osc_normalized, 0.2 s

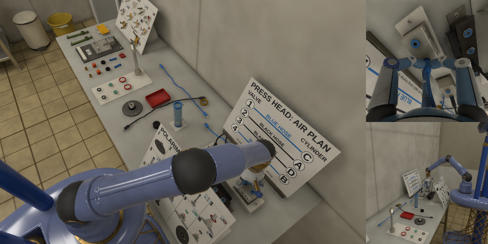R 574 -180 93, 1 1 -100, -45 89 0, 9, tips 0 -12 131, 11 7 131, -12 6 131. Base. Camera 160 -317 982, 35 47 -81, 80 -60 0

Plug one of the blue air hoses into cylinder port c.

[0.001, -0.002, -0.032, 0.000, 0.000, 0.000, 1.00, 0.000, 0.000, 0.000, 0.000, 0.000, 0.000, 0.000, 0.000, 0.000, 0.000, 0.000, 0.000]
